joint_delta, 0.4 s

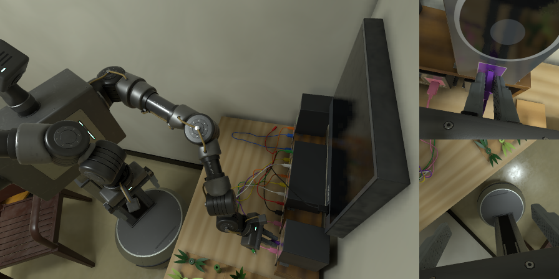R joints 147 -12 -131 96 -28 50 -155, 453 40 468, 0 0 -100, 1 -100 0, 110. L joints 82 13 -117 58 -45 -38 -22, 775 256 164, 69 31 -65, 41 -91 0, 13. Torso joints 855. Base. Camera 835 32 1084, -47 37 -80, 74 66 -13

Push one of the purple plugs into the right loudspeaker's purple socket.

R494495494488500505495500 L490485492436532535465487 B500500500
